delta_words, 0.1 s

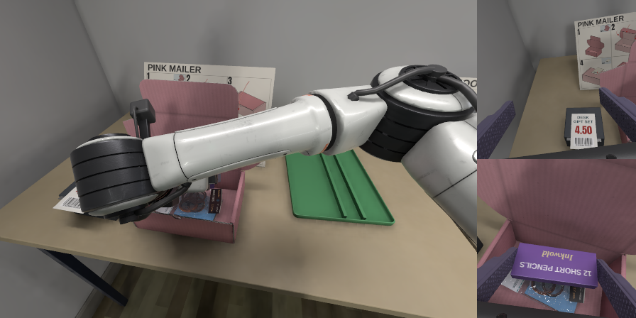R -113 309 306, -1 71 70, 100 0 2, 117. L -395 94 216, -5 50 87, 100 7 2, 128. Base. Head 0 40. Camera 424, 0 64 77, 100 0 0

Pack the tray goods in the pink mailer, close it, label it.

R down 23 close 10 L right 0 B500500500
